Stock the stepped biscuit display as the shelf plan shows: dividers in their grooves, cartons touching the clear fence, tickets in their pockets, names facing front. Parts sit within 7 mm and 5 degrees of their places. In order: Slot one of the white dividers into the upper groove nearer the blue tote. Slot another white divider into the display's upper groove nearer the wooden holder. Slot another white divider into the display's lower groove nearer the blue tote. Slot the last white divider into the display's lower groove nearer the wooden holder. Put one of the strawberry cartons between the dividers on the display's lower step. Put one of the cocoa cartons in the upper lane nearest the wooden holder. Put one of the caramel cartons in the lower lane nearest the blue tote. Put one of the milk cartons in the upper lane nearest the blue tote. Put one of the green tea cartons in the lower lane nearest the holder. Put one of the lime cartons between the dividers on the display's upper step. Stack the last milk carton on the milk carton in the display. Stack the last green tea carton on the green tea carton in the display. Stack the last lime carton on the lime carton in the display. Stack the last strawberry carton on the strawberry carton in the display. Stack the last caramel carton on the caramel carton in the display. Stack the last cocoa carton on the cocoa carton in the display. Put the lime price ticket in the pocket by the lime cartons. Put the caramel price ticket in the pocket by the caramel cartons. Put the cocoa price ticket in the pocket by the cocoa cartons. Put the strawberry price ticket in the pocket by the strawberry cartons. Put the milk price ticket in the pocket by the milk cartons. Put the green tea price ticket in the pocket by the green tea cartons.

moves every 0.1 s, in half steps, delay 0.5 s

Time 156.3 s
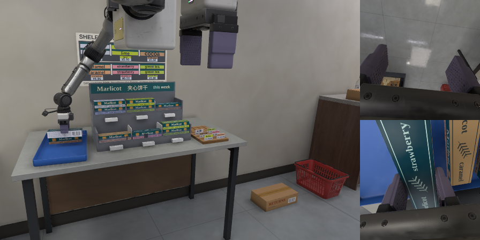C515 R342611581499600500475499597045e378501618 L511508353500600500462500592094e429458362

R579460476500580497500
R580464485500580500500
R582468494500580500500
R585472508499580499500
R587478522499580499500
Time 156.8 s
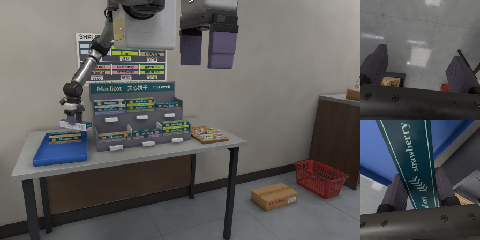C515 R361596573499600500541501591045e384493627 L511507353500600500462500592094e429458362

R588484538500580500500
R591488547500580500500
R592494554499582499500
R592502557499582499500
R592510554500580497500
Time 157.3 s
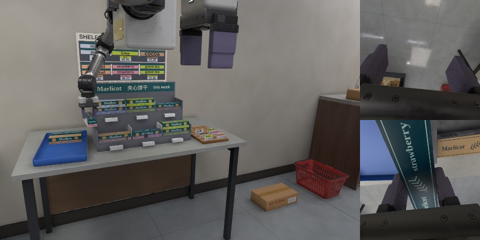C515 R383587569499600500591500541045e390488632 L511507353500600500462500592094e429458362

R595516551501580499500
R598522548501578499500
R599524547500576500500e525520504
R599526547500564500500e531524504
R596526544500548500500
